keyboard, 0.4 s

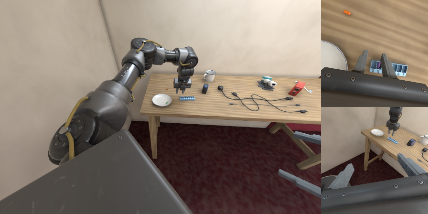R 344 279 126, -56 38 74, 64 -36 67, 110. L 142 449 664, 0 93 36, 100 0 -1, 33. Camera 494, 0 67 74, 100 0 0

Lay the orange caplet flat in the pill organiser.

L> a57 r1 w62 e6
